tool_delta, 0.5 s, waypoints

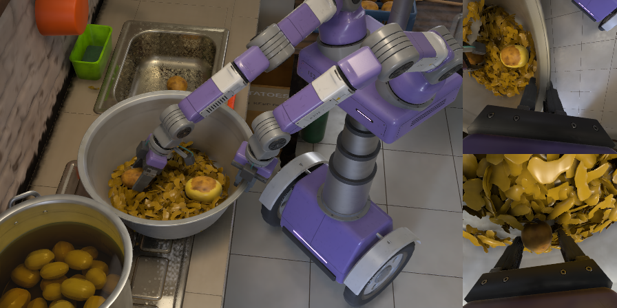R -222 1315 1048, -50 86 -10, 9 -6 -99, 70. L 59 1208 946, -23 97 11, 88 25 -41, 19. Camera 2184, 2 76 65, 100 -2 0

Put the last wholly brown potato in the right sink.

R504500515500500500500 L500500499498500498481
